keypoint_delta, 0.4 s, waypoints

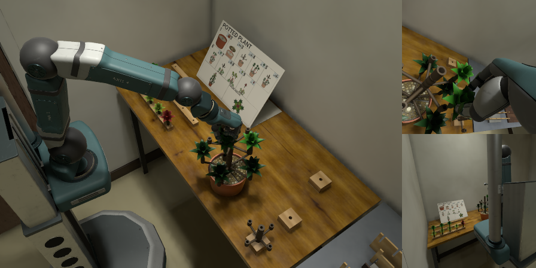R 76 869 695, 0 100 -5, 100 0 5, 12, tips 15 27 124, 16 63 125, 7 46 62. Base. Camera 1976, 0 77 64, 100 0 0

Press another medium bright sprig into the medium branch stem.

R500512498512501506489501503t502520494i503481494m500500500 B500500500
